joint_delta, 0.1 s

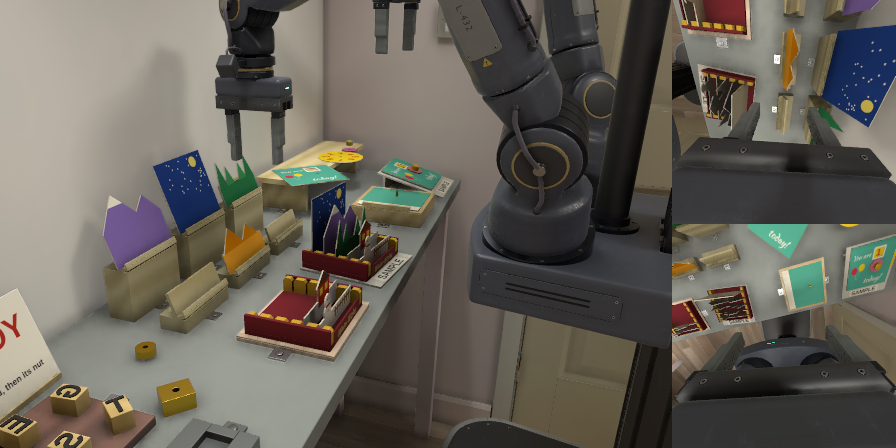R joints -37 21 9 82 -17 91 47, 373 -14 1151, 0 0 -100, 0 -100 0, 110. L joints 8 24 10 90 -26 69 -70, 485 269 992, -1 0 -100, 99 15 -1, 63. Torso joints 495. Camera -55 980 1203, 45 -82 -35, -87 -49 1

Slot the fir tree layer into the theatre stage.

L460571506397493542526500
